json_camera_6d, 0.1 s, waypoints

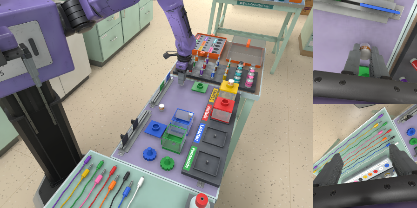R -315 -32 470, 0 74 67, 76 -44 48, 94. L 132 -124 1119, 0 74 68, 40 -62 68, 22. Base. Camera 704, 0 -74 -68
{"right": {"position": [-0.315, -0.032, 0.470], "rotation": [-0.647, -0.515, 0.562, 0.762, -0.436, 0.478], "gripper": 0.094}, "left": {"position": [0.132, -0.124, 1.119], "rotation": [-0.918, -0.270, 0.290, 0.397, -0.619, 0.678], "gripper": 0.022}, "base": [0.000, 0.000, 0.000]}

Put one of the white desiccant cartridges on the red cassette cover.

{"right": {"position": [-0.315, -0.032, 0.470], "rotation": [-0.647, -0.515, 0.562, 0.762, -0.437, 0.477], "gripper": 0.094}, "left": {"position": [0.169, -0.119, 1.048], "rotation": [-0.914, -0.277, 0.295, 0.405, -0.616, 0.675], "gripper": 0.000}, "base": [0.000, 0.000, 0.000]}
